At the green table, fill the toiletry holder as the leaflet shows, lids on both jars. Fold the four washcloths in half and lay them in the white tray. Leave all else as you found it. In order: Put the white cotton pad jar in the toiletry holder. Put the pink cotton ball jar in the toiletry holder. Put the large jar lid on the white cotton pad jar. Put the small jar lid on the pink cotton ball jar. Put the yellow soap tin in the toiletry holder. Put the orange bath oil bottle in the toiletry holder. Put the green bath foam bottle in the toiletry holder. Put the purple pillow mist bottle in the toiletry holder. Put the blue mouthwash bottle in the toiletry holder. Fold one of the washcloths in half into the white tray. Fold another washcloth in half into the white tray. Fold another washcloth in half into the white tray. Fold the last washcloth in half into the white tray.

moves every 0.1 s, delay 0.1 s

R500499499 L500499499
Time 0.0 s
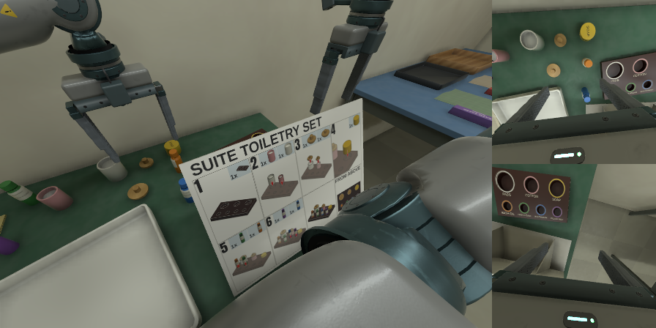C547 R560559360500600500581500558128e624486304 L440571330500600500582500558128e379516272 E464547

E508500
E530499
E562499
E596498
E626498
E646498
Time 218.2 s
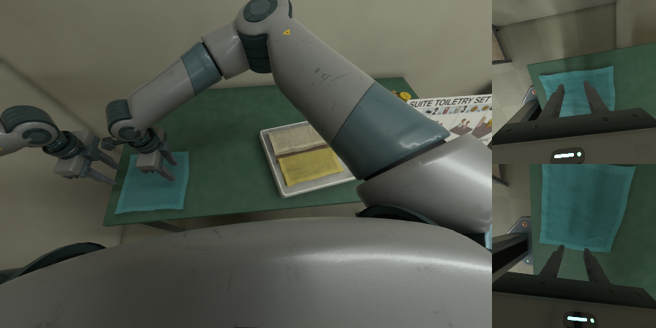C563 R436642313501600500493500600049e510547340 L385642310500600500493500600050e336549246 E493563

R500525499e495516497 L500525498
R501521499 L501520499
R501513499 L501512499
hold
L501501499
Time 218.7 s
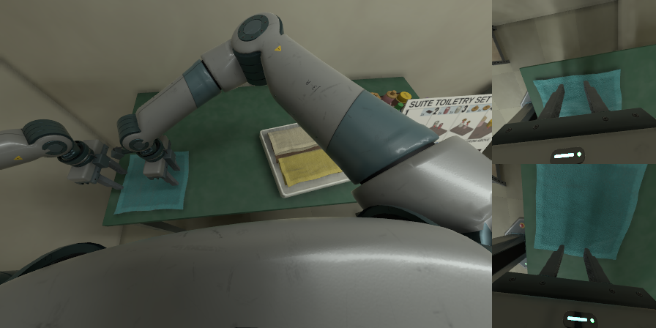C563 R435651313500600500493500600049e509551339 L385651309500600500493500600050e336551248 E493563

hold
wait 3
R503499500 L503498500
hold
hold
L502499500
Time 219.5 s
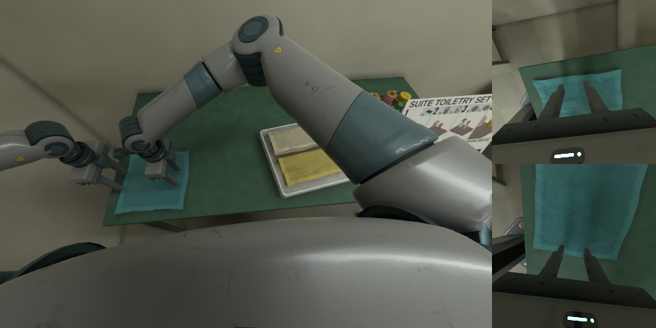C563 R435651313500600500493500600049e510551340 L385651310500600500493500600050e336551249 E493563

hold
hold
R502504499 L502504500e500498505
R502509500 L502509500
R503515500 L502514500
R503516501e501519499 L502516501
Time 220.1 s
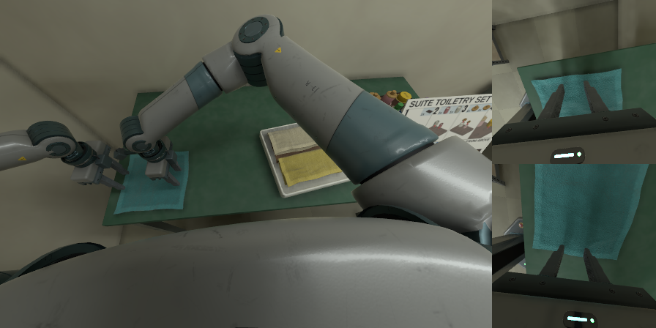C563 R436653313500600500493500600049e510552340 L385653310500600500493500600050e336550251 E493563

R503515500e502523499 L502514500
R502511500e505522500 L501511500
R502509499e502517499 L502508499
R501507499e502513499 L501507499
R501507498e499509498 L501506499
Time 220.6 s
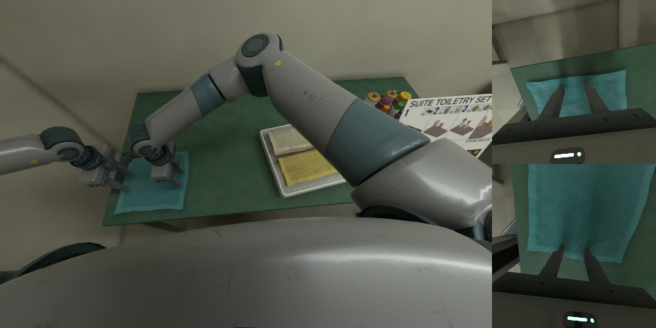C563 R436658313500600500493500600049e511560340 L386659310500600500493500600050e337552253 E493563

R501506499 L501506499
hold
hold
hold
R501501499500500500493 L501501500500500500493
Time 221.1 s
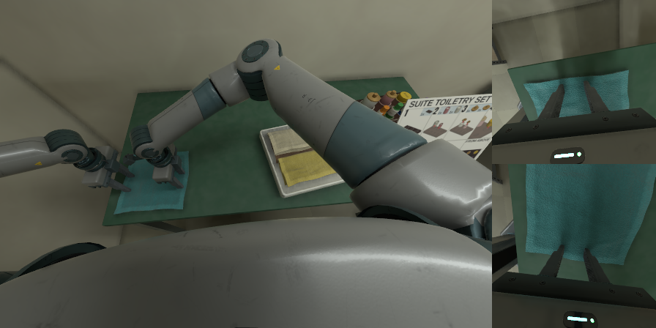C563 R436660314500600500493500600049e511561340 L385660310500600500493500600050e337552254 E493563

hold
hold
hold
R501501499500500500492 L501501499500500500491
hold
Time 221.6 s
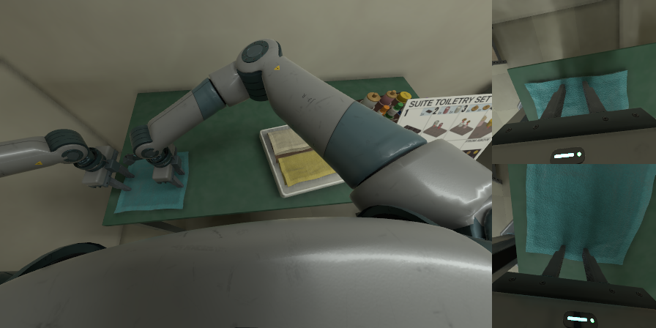C563 R436660314500600500493500600036e511561340 L385660311500600500493500600036e337552254 E493563

hold
hold
R501501499500500500492 L501501499500500500493
hold
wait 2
R501500499500500500492 L501501499500500500490
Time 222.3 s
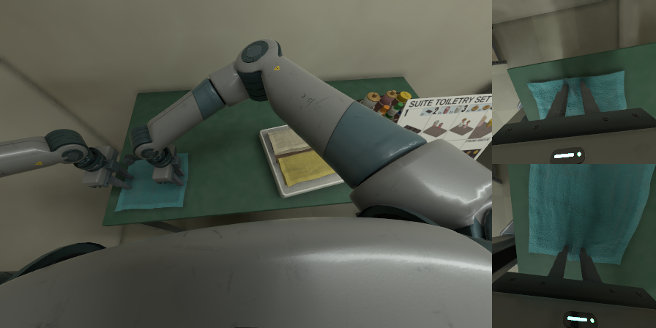C563 R436660314500600500493500600029e511561340 L385660311500600500493500600030e337552254 E493563

L501501499500500500490
hold
hold
R501501499500500500492 L500501499500500500493
hold
hold
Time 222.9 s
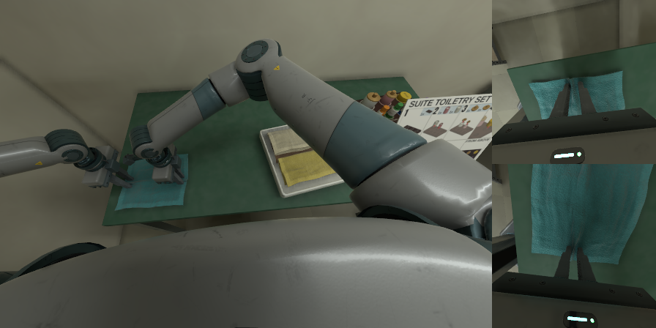C563 R436660314500600500493500600016e511561339 L385660311500600500493500600016e337552254 E493563

hold
R501501499500500500492 L501501499500500500492
hold
R501501500 L501501499
hold
L500501499500500500495
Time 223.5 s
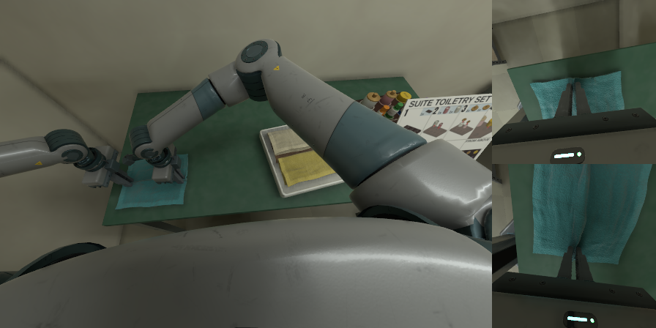C563 R436660314500600500493500600009e511561340 L385660311500600500493500600009e337552254 E493563

L500501499500500500495
hold
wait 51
R501496500 L500496499
R501490500 L500490499
R501480500 L501481499
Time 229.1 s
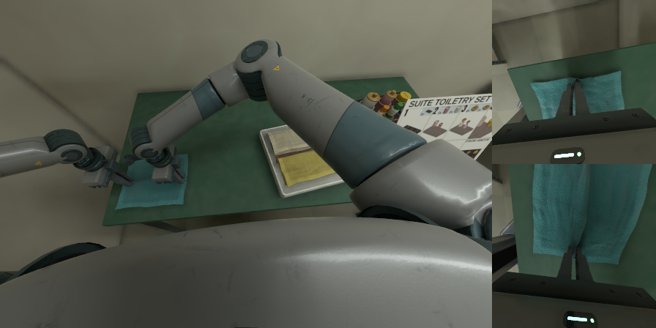C563 R436660313500600500493500600008e511561340 L385660310500600500493500600006e337552253 E493563

R501473500 L501473499
R502466499 L502467499
R502464498 L502463499
R501463499 L501463499
R501463499e501475502 L501463499
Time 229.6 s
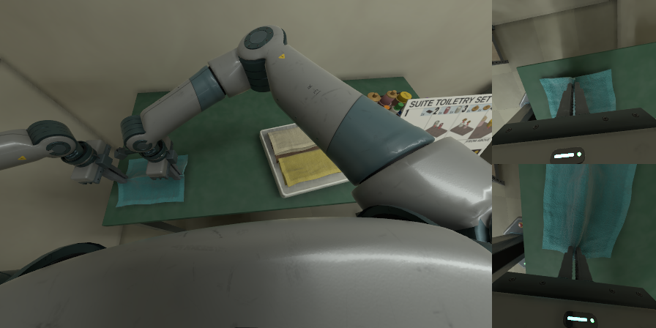C563 R436648313500600500493500600007e512553341 L386649310500600500493500600006e336549248 E493563

R501463499 L501463499
R501463499 L501463499
R502463499 L501463499
R502463500 L501463499
R502463499 L502463499
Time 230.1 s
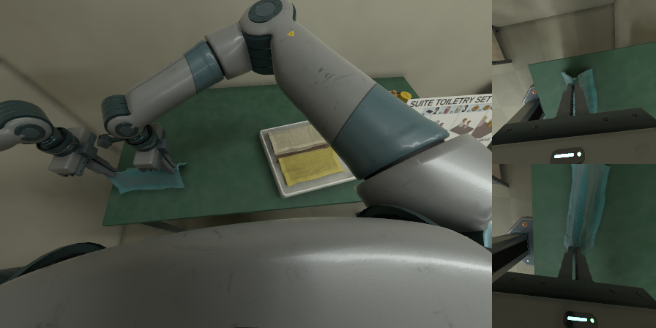C563 R436634313500600500493500600007e514543342 L386634310500600500493500600006e335546244 E493563

R503463499 L503463500
R507465499499500500500 L507464500e501490502
R512466501 L512466500e502488508
R522471502 L523471500499499500500
R532476504499499500500e529483510 L533476501498499500500
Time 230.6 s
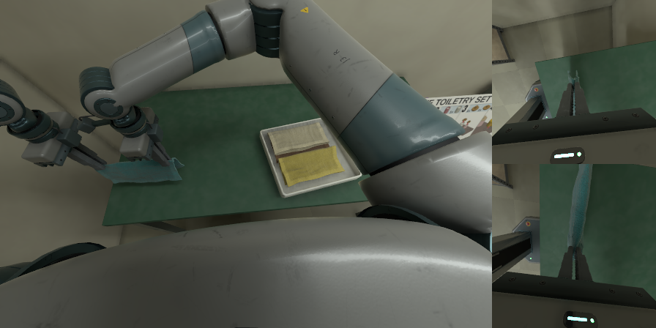C563 R438619314500600500493500600007e518535343 L388619311500600500493500600006e336542245 E493563

R543484505498499500500e538488513 L543484502498498500500
R551491506498498500500e544492514 L550490503498498500500
R555495506497498499500 L555495503498498500500
R557497506 L557497503497498499500
R556497506497498499500 L557497503497498499500
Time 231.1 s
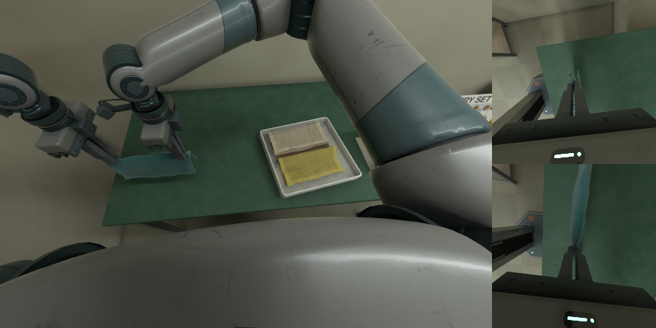C563 R456614316500600497491503600007e536531349 L405614312500600498491502600006e340537264 E493563

R556498506 L557497502497498499500
R556498505497498499500 L557497502498498499500e530489559
R557497505497498499500 L557497502498498499500
R557497506 L557498502498498499500
R557497506498498500500e559499499 L557497502498498499500
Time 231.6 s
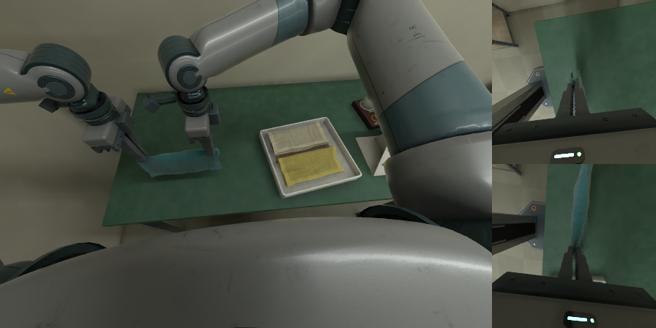C563 R478613319500600494488506599007e559531352 L428613313500600494488506599006e352532288 E493563

R557498505498498499500e559500497 L557498502498498499500
R557498504498498499500e559499494 L557498502498498499500
R557498503498498499500e558500491 L557498500497498500500
R557499503498498499500 L557498500
R556499502498498499500 L558498499498498500500e553496545
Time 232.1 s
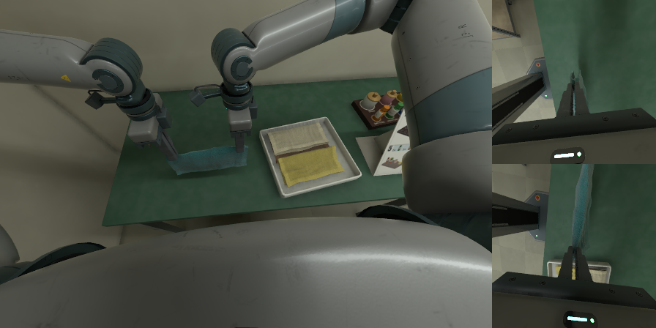C563 R501613321501600491486509599007e583531349 L451613314501600491485509598006e370530310 E493563

R556500501498498499500 L557499498498498499500e551497539
R556499500498498499500 L557500497498498499500e552498536
R556500499498498499500 L556500496498498499500e553500533
R556500499498498499500 L556500495e554503531
R556500498498498499500 L556500495499498499500e553502527
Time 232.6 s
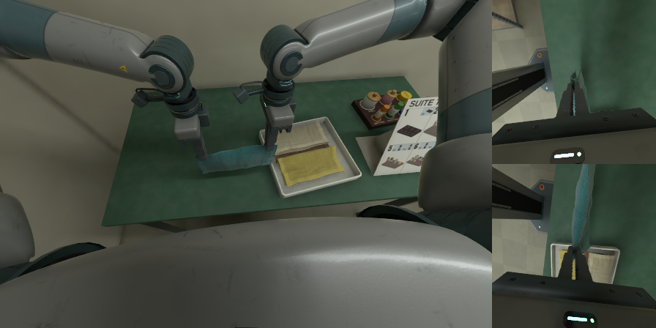C563 R523613322502599488483512598007e607532340 L473613313501599488483512598006e392529325 E493563

R555500498498498499500 L557501495499498499500e554504525
R555500498 L556500495498498499500e554502521
R554500498498498500500 L556500495498498499500
R555501498 L555500495
R555500498498498499500 L555500495498498499500
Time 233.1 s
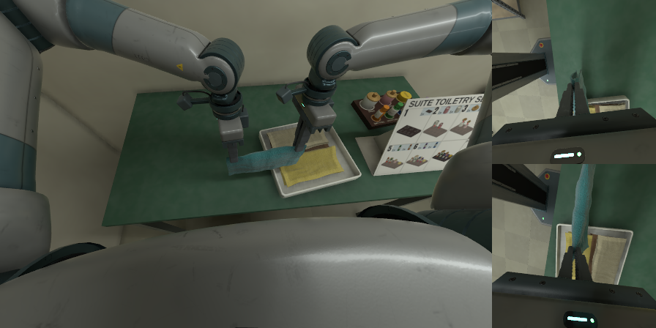C563 R546613322502599486480515597007e630535325 L496613312502599485480515597006e415529334 E493563

R555500498 L555500495
R554500498498498498500 L555501495498498499500
R554500498498498499500e539507452 L555501495
R554501498498498499500e536506451 L555501496499498499500
R554501499 L555501497499498499500
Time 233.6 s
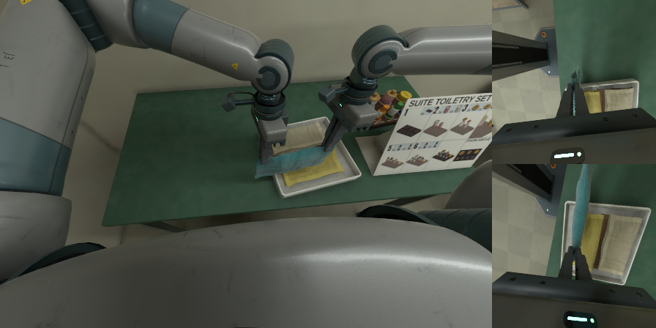C563 R568614321503598483478517596007e648538305 L519614310503599483478517596006e437532337 E493563

R553504501499498499500 L553503498499498499500
R550505503 L550505500499498499500
R543507504499499499500 L543507502
R536507504499499499500 L536508503499499499500
R527506504 L527507503
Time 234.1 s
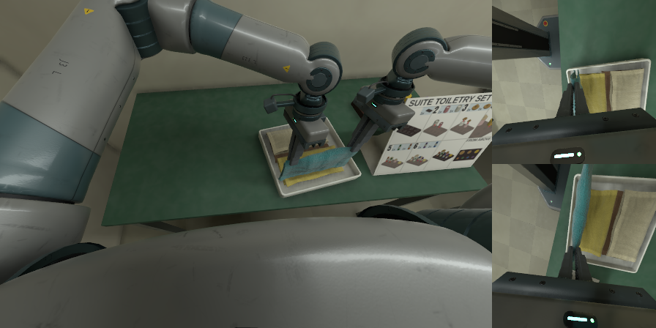C563 R588616323503598481476519595007e657542288 L539616311503598481476519595006e455536337 E493563

R519504503 L519505502
R511502501 L510503500500499499500
L504501499
hold
hold
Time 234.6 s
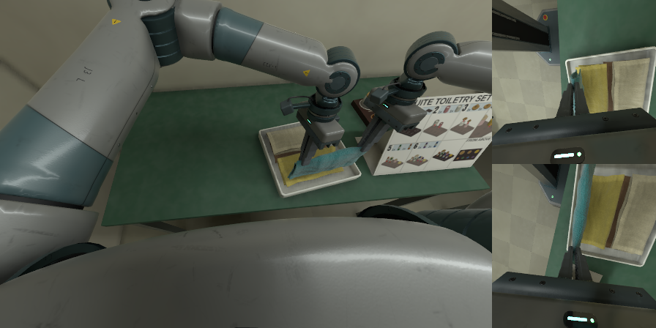C563 R595618324504598481476520595007e659543284 L546618311504598481476520595006e459537336 E493563

R499499499500500499500
hold
R499499499
L498499498
hold
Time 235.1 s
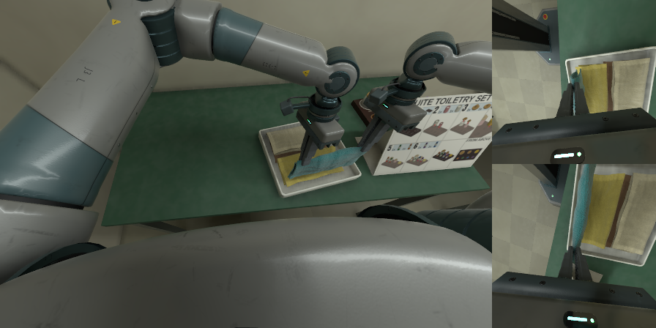C563 R595618324505598481476520595007e659543285 L546618312504598481476520595006e460537336 E493563

hold
L498499499
hold
hold
R498504500 L498504500
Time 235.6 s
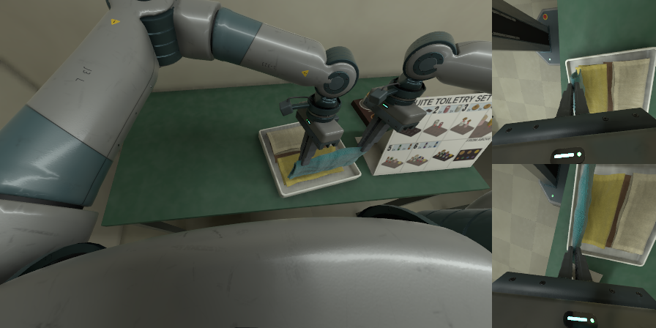C563 R595618324505598481476520595007e659543285 L546618312505598481476520595006e459537336 E493563

R498509501 L498509501
R497515503499500500500 L497515502499500500500
R496518504 L496518504
R496520506499500500500 L496520506499500499500
R496520507499500499500 L496521507498500499500
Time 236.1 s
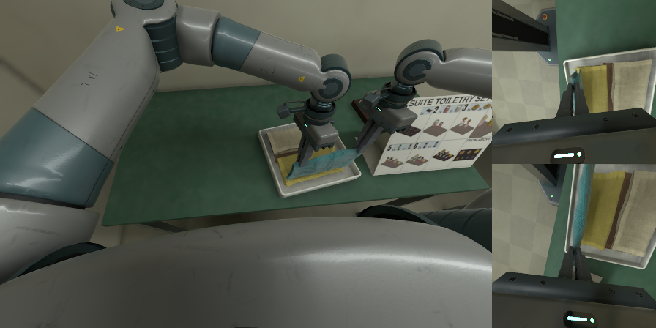C563 R594624325505598479476521595007e657544288 L545624313505598480476521595006e458542337 E493563

R496519509498500499500e492501517 L496520509
R496518510e491501519 L496518510498500499500
R496517512498500499500e490501520 L495517512498500499500
R496516513498500499500 L495516513497500499500
R496515514497500499500 L495516513497500499500
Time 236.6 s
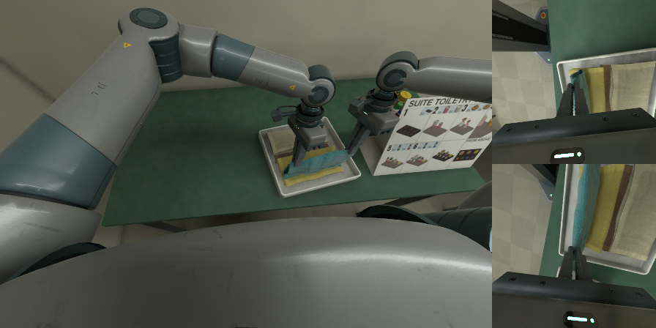C563 R593632330506597476476524594007e654545295 L543632318506597477476524594005e456549337 E493563

R495515514497499499500 L495516514497500499500
R495515514497500499500 L495516514497500499500
R495515514497500499500 L495515514497500499500
R496515514 L495515514497500500500
R496514514498500499500 L495515514497500500500
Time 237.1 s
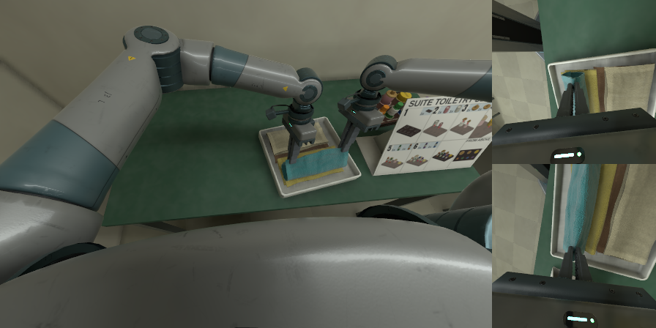C563 R591638336507596472477529593007e649547303 L542638324507596472476529593005e454555337 E493563

R495515514497500499500 L495515514497500499500
R495515515497500499500 L495515514497500499500
R495515515497500499500 L495515515497500499500
R495515515498500499500 L495515515497500499500
R496514514498500499500 L495515514497500499500
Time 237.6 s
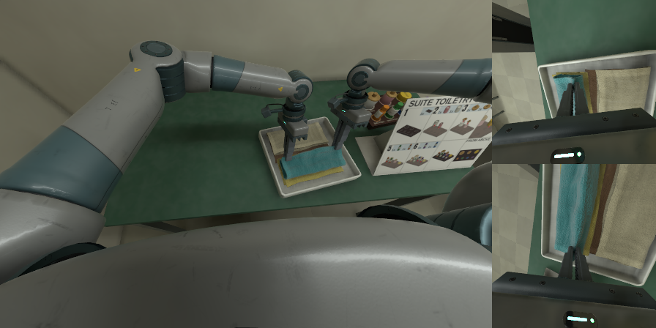C563 R590645342508594467477534591007e644550311 L540645330508594468477533591005e454561336 E493563

R496514514497500499500e483506520 L495515513497500499500
R496513512e484506518 L495513512
R496510510498499499500e486503516 L496511510498500499500
R497506506 L497507506e504505499
Le502503499
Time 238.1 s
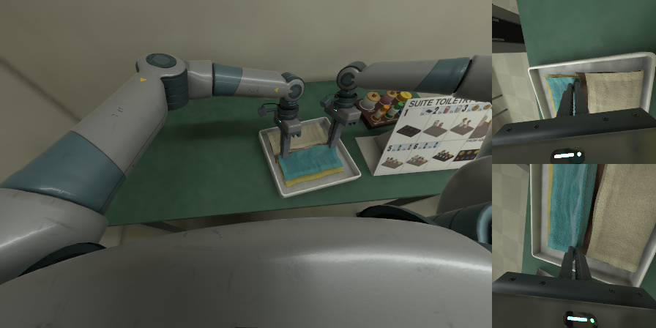C563 R589650347509593464477537590007e638551317 L539650335509593464477537590005e454566335 E493563

hold
hold
hold
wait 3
R498499499
hold
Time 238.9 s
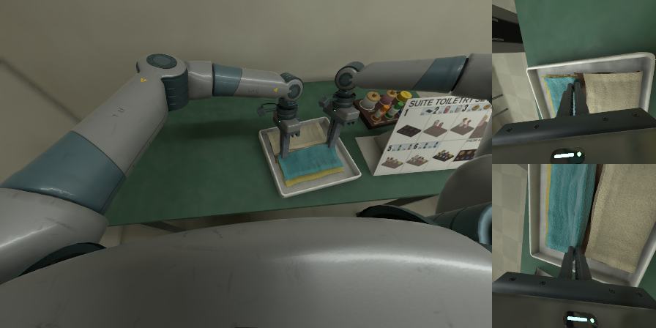C563 R588651348509593464477537590007e638551318 L539651335509593464477537590005e454566335 E493563

hold
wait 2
R499499501499501500500 L498499501499500500500
R498500503497500500500 L498500504498500500500
R497500505497500499500 L497500506497500499500
R497500506497500499515 L498501506497500499517
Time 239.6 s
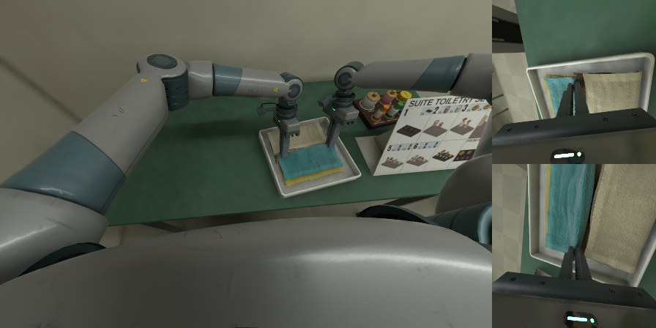C563 R588651349509592463477538589007e636552320 L539651336509592463477538590005e454567335 E493563

R498500504498500499500
R499499502
L499499499
hold
hold
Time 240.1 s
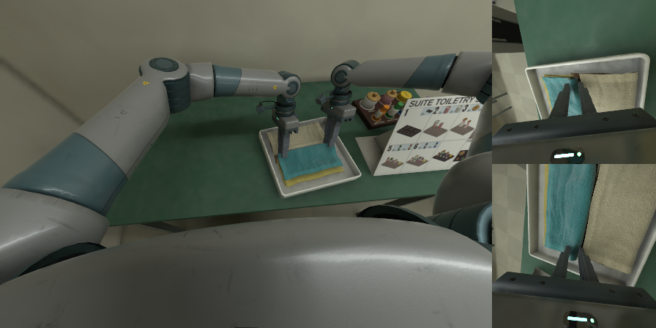C563 R588651350510591460477541588022e634552321 L538651338510592461478540589022e454567335 E493563

R499494500 L498494500
R498489501501500500503 L498489502500500500503
R498485503 L498484503501500500500
R498483503502500500503 L498483503
R498482503 L498482503502500501500
